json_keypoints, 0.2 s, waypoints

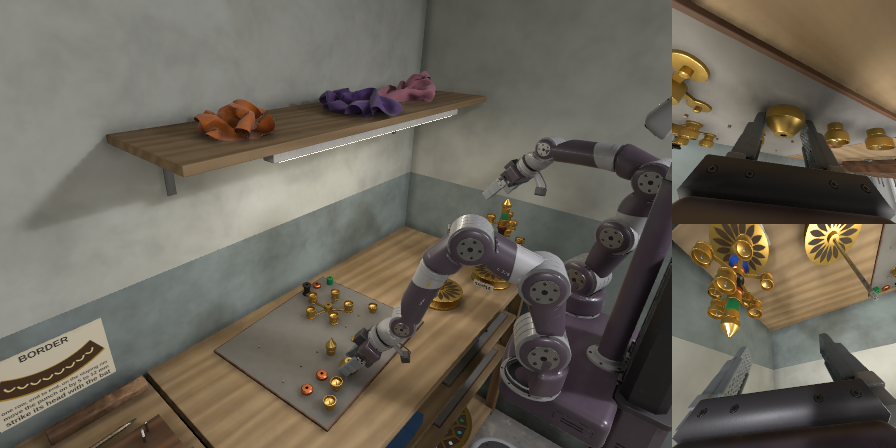R 372 -270 379, 59 -15 -79, 25 97 0, 94. L 460 363 31, 56 25 -79, -40 92 1, 51. Base. Camera -61 1011 843, 60 -67 -43, -74 -67 2
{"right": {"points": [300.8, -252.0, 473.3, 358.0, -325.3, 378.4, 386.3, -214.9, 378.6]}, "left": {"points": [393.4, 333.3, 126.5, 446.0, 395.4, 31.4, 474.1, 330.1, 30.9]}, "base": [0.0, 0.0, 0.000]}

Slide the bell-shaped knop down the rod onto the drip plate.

{"right": {"points": [301.1, -251.9, 473.3, 358.2, -325.1, 378.4, 386.5, -214.7, 378.7]}, "left": {"points": [393.6, 331.5, 153.4, 448.8, 388.6, 58.4, 472.7, 332.4, 58.1]}}
